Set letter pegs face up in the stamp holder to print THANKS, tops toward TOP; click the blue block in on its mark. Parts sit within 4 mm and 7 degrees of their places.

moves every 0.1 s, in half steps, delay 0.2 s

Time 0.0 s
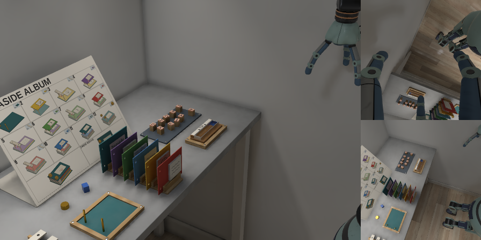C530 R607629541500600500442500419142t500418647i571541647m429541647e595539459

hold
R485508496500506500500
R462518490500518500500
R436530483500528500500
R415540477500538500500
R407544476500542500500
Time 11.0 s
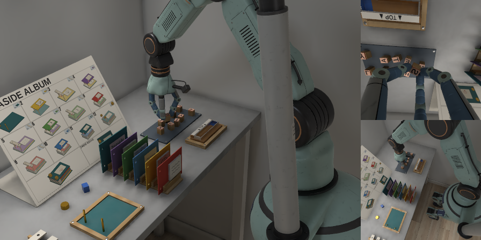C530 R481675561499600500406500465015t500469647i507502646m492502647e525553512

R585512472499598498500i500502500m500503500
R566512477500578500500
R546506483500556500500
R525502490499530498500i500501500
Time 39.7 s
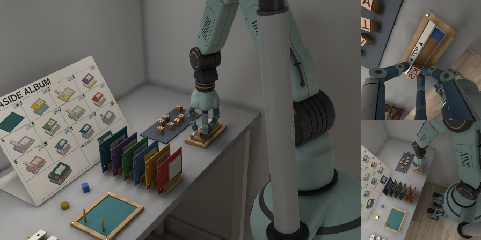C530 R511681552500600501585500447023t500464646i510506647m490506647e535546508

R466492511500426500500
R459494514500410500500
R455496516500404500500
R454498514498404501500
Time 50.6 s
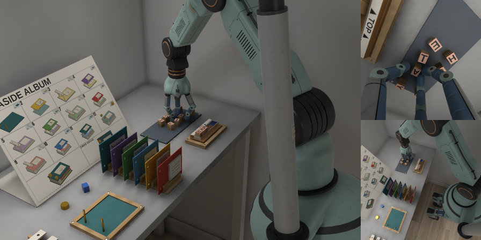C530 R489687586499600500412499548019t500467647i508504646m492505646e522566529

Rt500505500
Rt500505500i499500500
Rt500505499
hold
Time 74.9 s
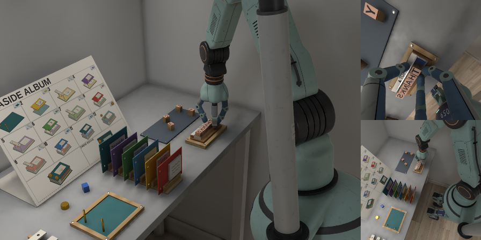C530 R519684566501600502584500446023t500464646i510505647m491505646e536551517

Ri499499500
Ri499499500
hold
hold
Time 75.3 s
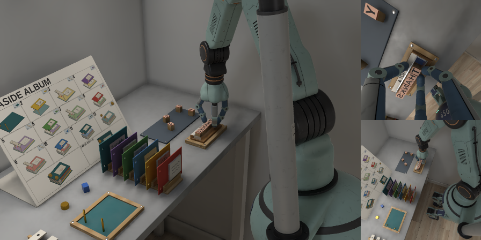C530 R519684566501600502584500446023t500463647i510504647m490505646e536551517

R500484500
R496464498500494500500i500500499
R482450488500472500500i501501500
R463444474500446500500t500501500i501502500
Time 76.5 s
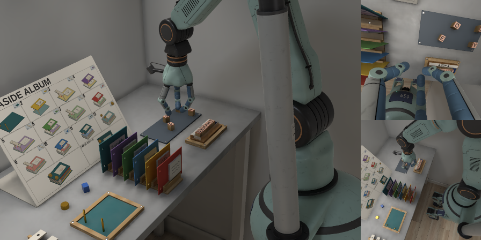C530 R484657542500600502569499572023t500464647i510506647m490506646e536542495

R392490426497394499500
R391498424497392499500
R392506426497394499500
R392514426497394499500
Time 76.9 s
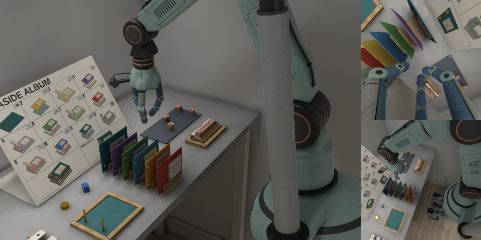C530 R461654526500600501496499600023t500464647i510506647m490506646e528545494

R393524425498392501500
R393532425498394501500
R396540428498392501500
R403550433498398501500
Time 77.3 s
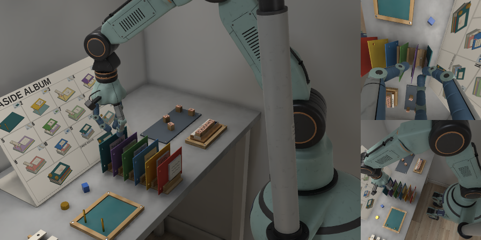C530 R438659510501600500425500566023t500464647i510506647m490506646e511553492

R429552449498418501500
R453548467498438501500
R478530486499466503500
hold
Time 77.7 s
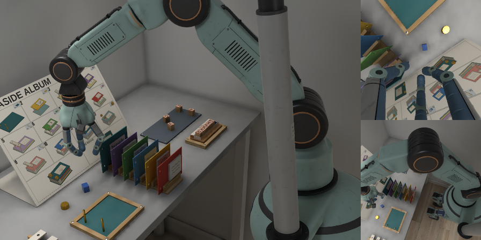C530 R421669499501600500400501509023t500464647i510506647m490506646e497565489

R500500500
hold
R500502500500504500500
R501510497500522500500
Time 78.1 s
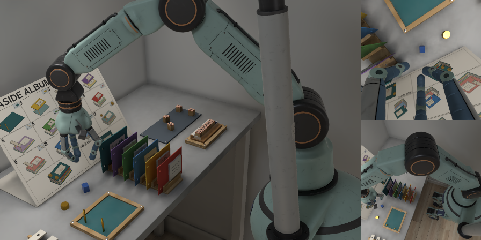C530 R421670498500600500400500504023t500464647i510506647m490506646e497565489

R502518492500544500500
R504528488500566500500
R504532485500578500500
R506534484500586500500
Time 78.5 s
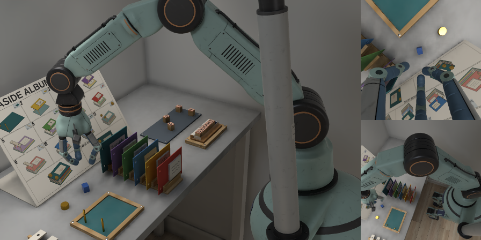C530 R421675496500600500409500542023t500464647i510506647m490506646e495567488

R506534484500584500500
R504528488500568500500
R503520493500548500500
R502510496498526501500
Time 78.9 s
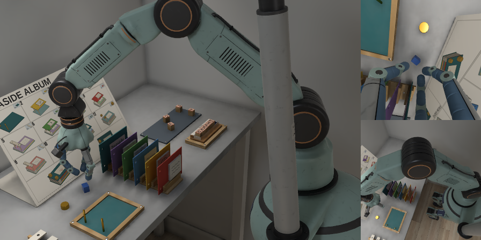C530 R422681493501600500441500581023t500464647i510506647m490506646e493569488

hold
hold
hold
R500506500503498501500
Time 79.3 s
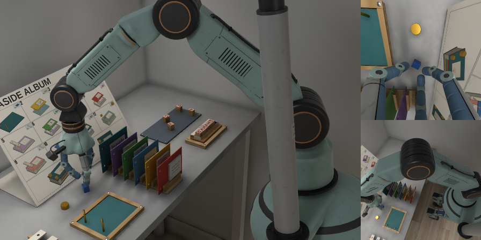C530 R422682493500600499451501587023t500464647i510506647m490506646e493569488

R500512500
R500522500
R500528500500498500500
R500526500
R500518500
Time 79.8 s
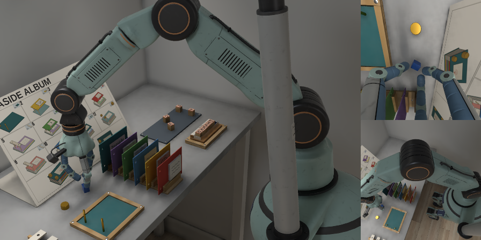C530 R422687493500600500450500587023t500464647i510506647m490506646e491571487

hold
hold
hold
R500502500t500505500i498499500m502499500
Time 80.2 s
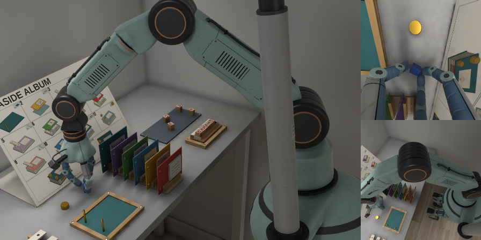C530 R422689493500600500450500586023t500464647i510506647m490506646e491572488

hold
Rt500505500i498499500
Rt500504500i498499500m502499500
hold
Rm501499500
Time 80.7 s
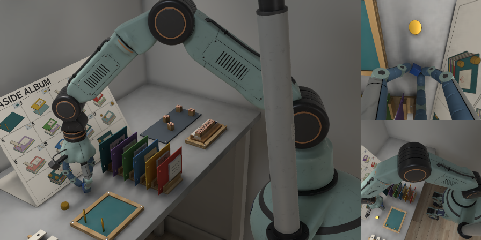C530 R422689493500600500450500586017t500469647i509505647m492505647e490572488

Rt500503499i498499499
Rt500504498i497498498m501498499
Ri496497498m502498500
Rt500504499
Rt500505499i497496498m502497499
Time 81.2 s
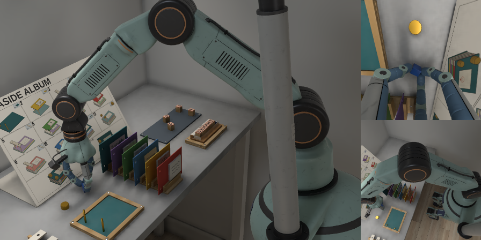C530 R422689493500600500450500586015t500472646i507505647m492505647e490572488

hold
R500498500
R500484500
R500468500
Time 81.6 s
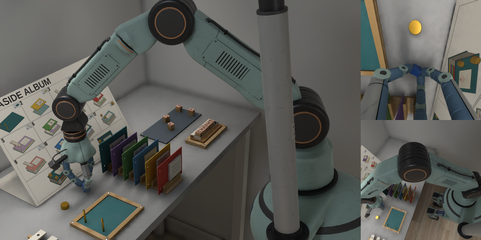C530 R422689493500600500450500586014t500472647i507504647m493504647e491572488

R500456500
R501446502
R507436507500498500500
R517426515500494500500
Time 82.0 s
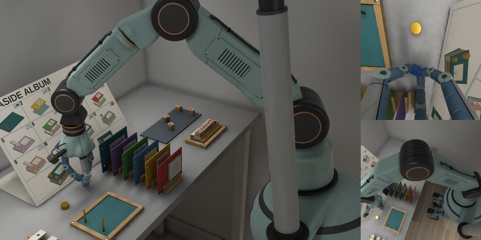C530 R422682493500600500450500586014t500472647i507504647m492504647e494568487

R535410530500492500500
R553398546499490498500
R565400557499490498500
R573408564502488499500
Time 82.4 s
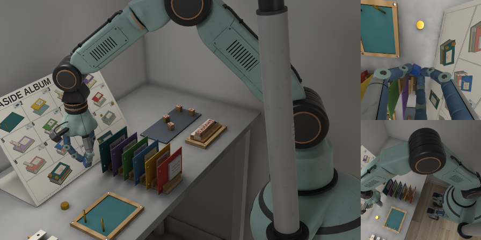C530 R428664498499600500446499584014t500472647i507504647m492504647e506557489

R580418571502488499500
R585428575501490497500
R589440577501490497500
R592450582501488497500
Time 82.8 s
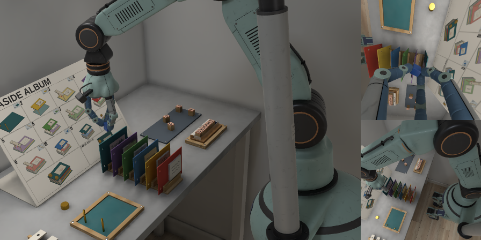C530 R444644512499600500439499579014t500472647i507504647m492504647e524546490

R596466585499488498500
R600480587501490497500
R601496588502490499500
R598512588502488499500
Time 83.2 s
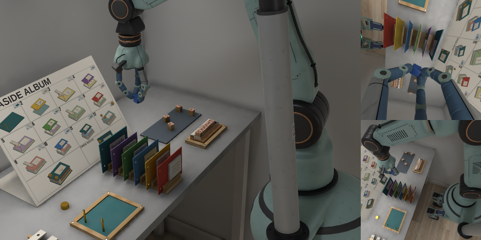C530 R465635529499600500432500573014t500472647i507504647m492504647e538540490

R597530586501488497500
R593544584501488497500
R592556582502490499500
R586568577502490499500
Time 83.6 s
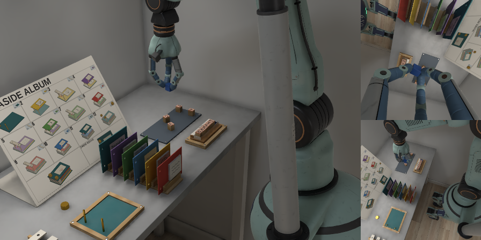C530 R489640550499600500425500566014t500472647i507504647m492504647e542539492

R583580572502488499500
R578590568502488499500
R570600561502490499500
R559606552502490499500
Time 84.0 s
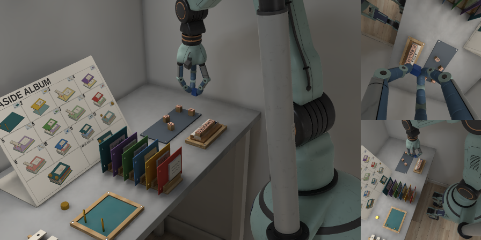C530 R507656565499600500420499560014t500472647i507504647m492504647e540543502

R541594535502492499500
R521570520502494499500
R510540508
R504514502
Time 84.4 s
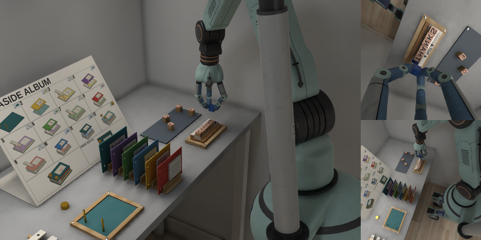C530 R516676573499600500416499555014t500472647i507504647m492504647e537550516

hold
hold
R499508498506494498500
R498514494512490499500
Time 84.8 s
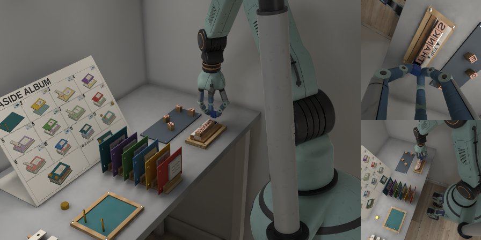C530 R517677573499600500416499554014t500472647i507504647m492504647e537551517

R497516492507492500500
R497514495
R499512498
R500508500
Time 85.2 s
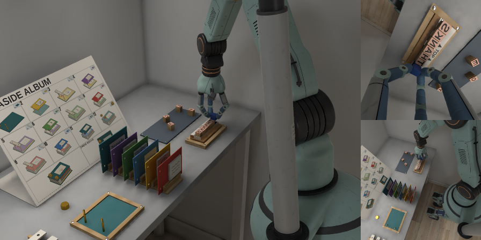C530 R516680572500600505413497550014t500472647i507504647m492504647e536551517

R500506500
R500508500
R500510500
R500510500
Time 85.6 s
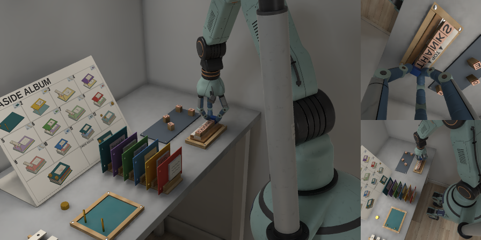C530 R516682572500600505413497550014t500472647i507504647m492504647e536552518

R500508500
hold
hold
Rt500499500i498497499m501500499
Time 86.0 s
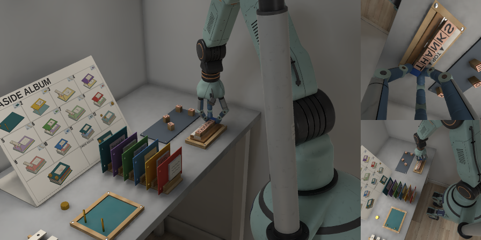C530 R516684572500600505413497550014t500472647i507504647m492504647e535552519

Rt500496500i502501500m498501500
Rt500497499
Rt500497499
Rt500496500
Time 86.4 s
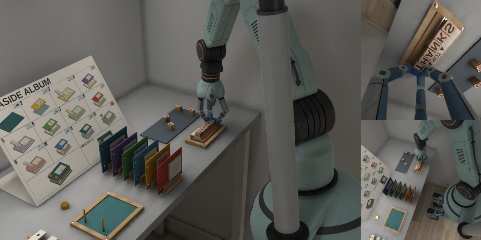C530 R516684572500600505413497550018t500469647i508505647m491505647e535552519

hold
hold
hold
hold
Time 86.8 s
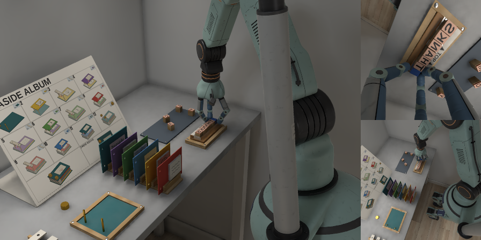C530 R516684572500600505413497550021t500465646i508505647m491505647e535552519

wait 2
R500482500
R498468501
R491474508498504501500
R483488514496506501500i501500500
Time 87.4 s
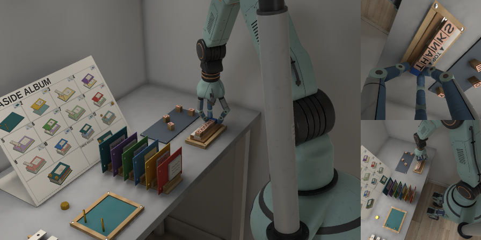C530 R516681573500600505413497550021t500465646i509505647m491505647e536551517

R479500519493506500500
R479508519493506500500m499501499
R488512511
R495514503
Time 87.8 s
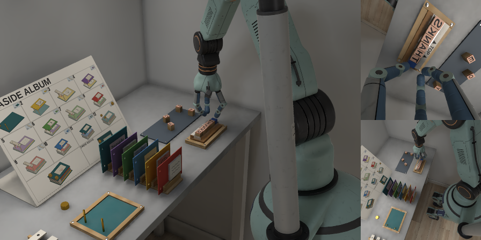C530 R513679576500600502415499553022t500465646i509505647m491505647e534553520

R500522500
R500532500
R500544500500500500500t500497501
R498554501t500495503
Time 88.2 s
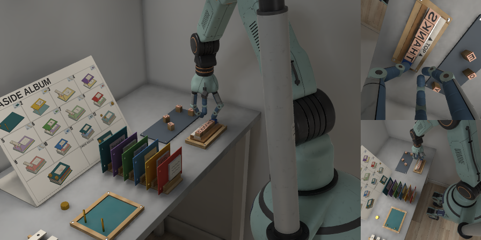C530 R512682576500600500416500554021t500467645i509505647m490506646e533555522

R497552502t500493506
Rt500494509
R496502505500500500500t500494509
R499504506500500500500
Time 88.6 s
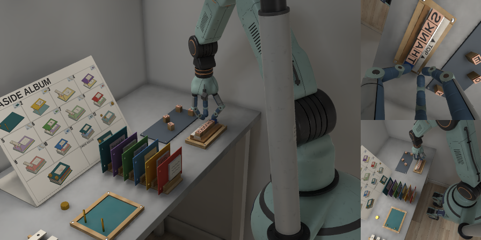C530 R513683576504600498416504555020t500469641i509505647m490506646e532556523

R499512503
hold
hold
R500512500
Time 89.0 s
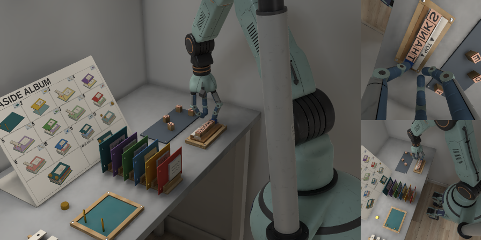C530 R512682577507600497417507555022t500466649i509505647m490506646e532556523

R500510500
R502508499
R502506499t500498501
R500504500
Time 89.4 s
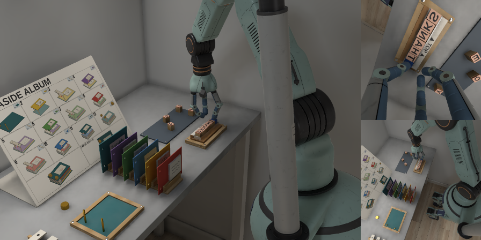C530 R512681577506600497417507555022t500466649i509505647m490506646e532556523

R500504500
R502502499
R502500499
hold
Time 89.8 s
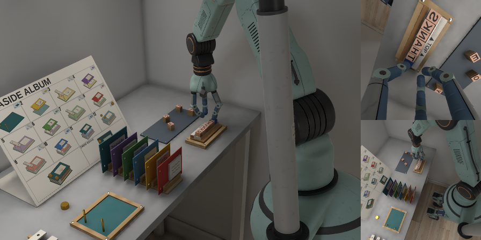C530 R512681577505600498416505555022t500466649i509505647m490506646e533556522

R502506499502500506500
R503510498505498511500
R503520498504498509500
R502528499
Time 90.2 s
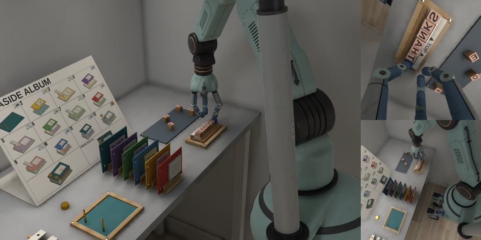C530 R512681576502600499416502554022t500465649i509505647m490506646e534555522

R498536501
R497540502
R498540501
hold
